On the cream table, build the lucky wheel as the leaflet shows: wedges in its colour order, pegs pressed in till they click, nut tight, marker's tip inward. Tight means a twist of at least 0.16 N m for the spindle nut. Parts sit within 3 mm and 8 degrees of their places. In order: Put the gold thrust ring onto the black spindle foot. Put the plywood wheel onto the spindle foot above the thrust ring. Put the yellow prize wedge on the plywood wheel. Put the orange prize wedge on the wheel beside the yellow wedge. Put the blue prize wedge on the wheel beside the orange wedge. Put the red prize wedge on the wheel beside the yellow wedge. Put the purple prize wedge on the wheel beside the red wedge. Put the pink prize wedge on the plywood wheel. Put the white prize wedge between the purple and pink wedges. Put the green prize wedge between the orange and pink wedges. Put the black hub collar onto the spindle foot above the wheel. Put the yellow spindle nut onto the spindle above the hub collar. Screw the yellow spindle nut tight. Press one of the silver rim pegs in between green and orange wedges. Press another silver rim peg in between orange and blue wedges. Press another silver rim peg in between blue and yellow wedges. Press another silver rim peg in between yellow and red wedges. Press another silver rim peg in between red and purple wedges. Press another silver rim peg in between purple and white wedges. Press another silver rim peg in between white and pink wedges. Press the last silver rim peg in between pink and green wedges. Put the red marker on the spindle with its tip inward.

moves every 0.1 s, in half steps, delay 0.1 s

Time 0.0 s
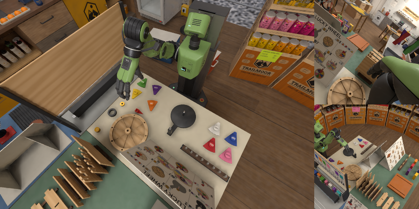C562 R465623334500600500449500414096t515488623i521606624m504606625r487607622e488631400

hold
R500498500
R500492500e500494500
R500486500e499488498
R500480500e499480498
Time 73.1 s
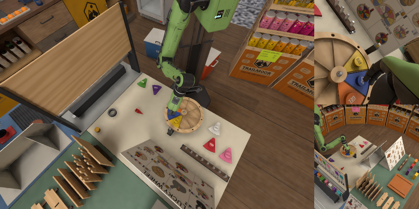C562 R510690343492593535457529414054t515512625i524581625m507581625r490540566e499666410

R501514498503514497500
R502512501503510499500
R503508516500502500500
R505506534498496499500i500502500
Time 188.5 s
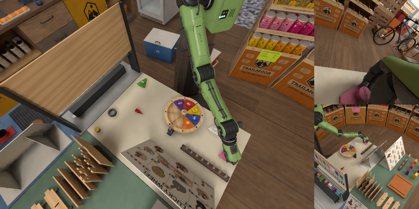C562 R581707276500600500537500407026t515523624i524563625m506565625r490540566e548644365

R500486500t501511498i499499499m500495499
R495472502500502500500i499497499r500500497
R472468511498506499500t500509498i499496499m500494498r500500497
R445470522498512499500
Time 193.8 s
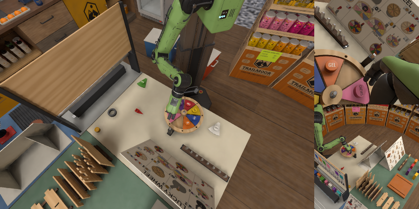C562 R510691335497599516455513412052t514513624i524581625m506581625r490541563e493660414

R504496512523510502500
R503496510519510501500
R504498508513508500500
R503498503509506499500
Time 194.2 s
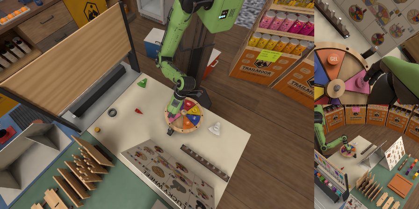C562 R511690338498594533448528419053t514513624i524581625m507581625r490540566e498661407

R501504503506508500500
R502510501503510499500
R503512499501512498500
R501512496501514498500
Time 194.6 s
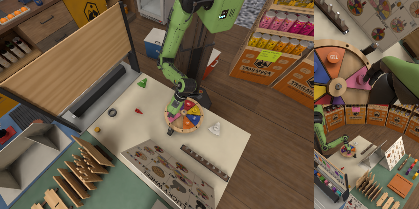C562 R512691339502593538444532424053t514512624i524581625m507581625r490540566e500662405

R501508498501510498500
R503508499501506498500i500501501
R505506491501504498500
R510506480501504496500i501503501
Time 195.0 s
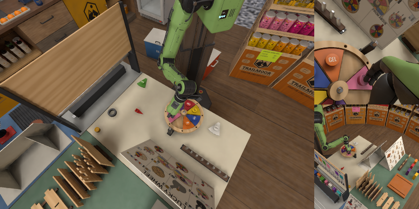C562 R512692338506593537438533428052t514512624i523579625m507581625r490540566e500662404

R519506467502504494500
R528504459503504493500i502505500
R534504461504504491500i502506501
R535504468504502491500i502506501
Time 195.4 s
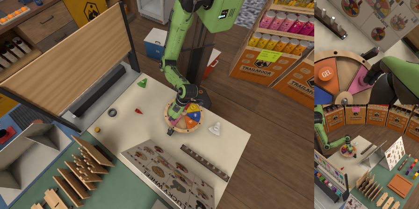C562 R516692332510592538437535431052t514512624i523578625m507581625r490540566e504661398

R529504479503500493500i502507501
R519504488
R510498495497498497500i502508500
R504490500494496500500
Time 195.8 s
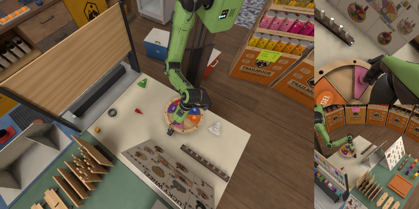C562 R521692327515591539438539432052t514512624i524579626m507581625r490540566e510661393

R501486503494494500500
R501486503494494500500i500501500
R501492503i499496500
hold
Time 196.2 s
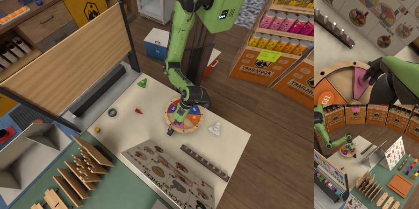C562 R522689327514593535441536428056t514512624i525586626m507581625r490540566e509661394

hold
Ri499498500
Ri499500500
R504500500498494499500t501505500i499498500m500498500r500500499
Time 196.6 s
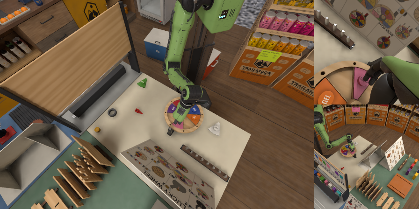C562 R522689327513593535441535428054t514512624i524582626m507581625r490540566e509661395

R510500497498488499500t501501500m500499500r500499500
R517502496496480499500i500499500r500500501
R522502491494472498500t500498500r500500501
R524502492492468499500
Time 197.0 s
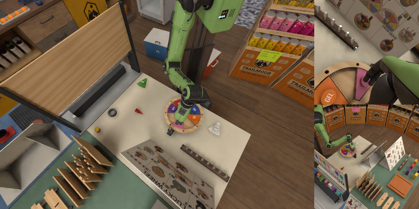C562 R524689327511593534448535422051t515514624i523580626m507580625r490540566e510662395

R527504491490466498500
R529504492490466498500
R531504490490466498500
R535506487487466500500
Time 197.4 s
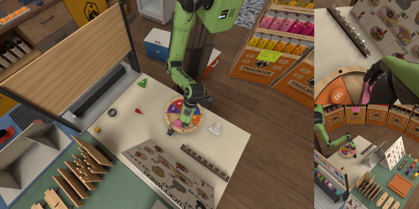C562 R529690324504595530469529410052t515513624i523580626m507580625r490540566e513663398

R539506487487468500500
R543506488485468499500
R548508486484468498500
R554510482482470496500
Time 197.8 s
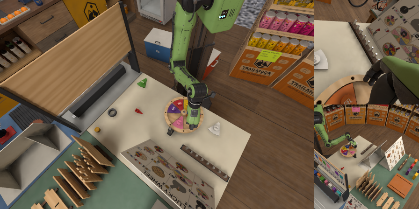C562 R536691321498598521493521402052t515513624i523580626m507580625r490540566e518665401

R557512479481472495500
R556512481481478495500
R551512485483482494500
R538510489489488496500
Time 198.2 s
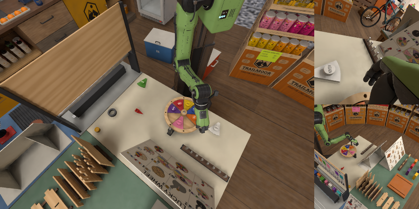C562 R548694316498600507514507401052t515513624i523580626m507580625r490540566e526666404

R526508493493492497500
R515504495
hold
hold
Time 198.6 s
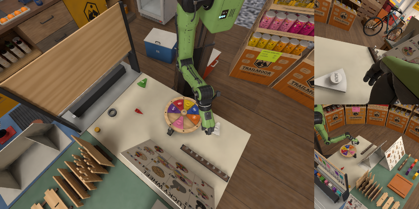C562 R554695314500600500521501402052t515513624i523580626m507580625r490540566e530666405

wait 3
R502500501
hold
hold
B500500502
B500500512
B500500528
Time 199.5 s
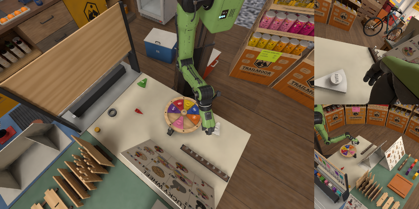C562 R554695314500600501521501402052t515513624i523580626m507580625r490540566e530666405

R503500499500500500500 B500500542
B500500545
B500500537
B500500520
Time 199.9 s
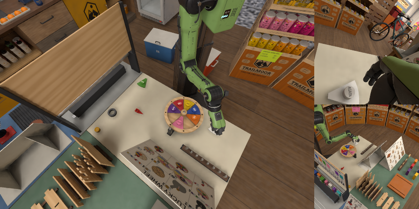C562 R569695313500600501531500405052t515513624i523580626m507580625r490540566e535666402

hold
R497500501
hold
hold
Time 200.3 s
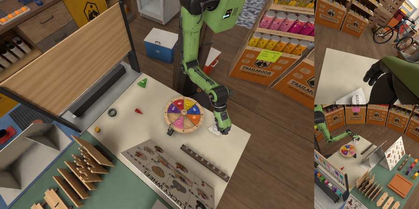C562 R573695314500600500535501406052t515513624i523580626m507580625r490540566e536666401

hold
R499516502t500505500i500495500m500495500
R496532503
R496542503t500505500i500495500m500495500
